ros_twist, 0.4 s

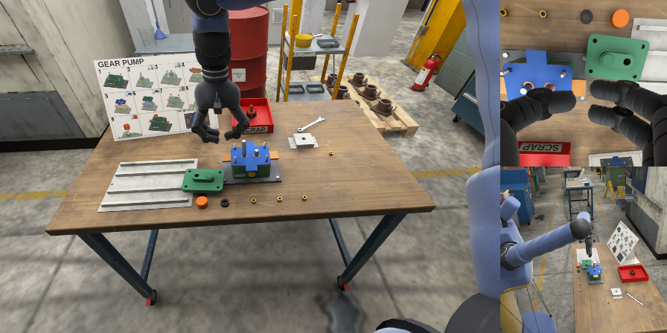R 669 -53 175, 0 1 -100, 16 99 1, 13, tips 0 -20 159, 15 16 160, -15 16 160. Base. Head -12 45. Camera 137 -23 586, 69 -15 -71, -21 -98 0

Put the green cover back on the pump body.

twist: {linear: {x: -0.028, y: 0.148, z: -0.099}, angular: {x: 0.10, y: 0.00, z: -0.24}}
gripper: {position: 0.086}
thumb: {thumb_x: 0.000, thumb_y: -0.075, thumb_z: 0.043}
index: {index_x: 0.000, index_y: 0.072, index_z: 0.042}
middle: {middle_x: 0.000, middle_y: 0.070, middle_z: 0.042}
cmd_vel: {linear: {x: 0.000, y: 0.000}, angular: {z: 0.000}}
head: {pan: 0.00, tilt: 0.00}
